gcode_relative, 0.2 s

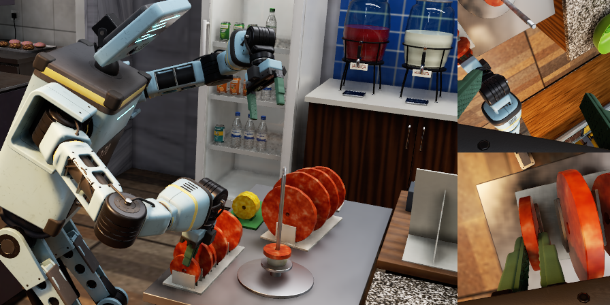R 391 -188 86, -25 7 -96, 28 96 0, 12. L 565 -41 489, 18 -54 -82, 60 -60 53, 110. Base. Camera 641 -1656 869, -10 95 -30, 99 12 5

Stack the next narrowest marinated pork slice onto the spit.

T1 G91 G1 X0.1 Y0.0 Z7.5 A0.0 B0.0 C0.0 S0.0
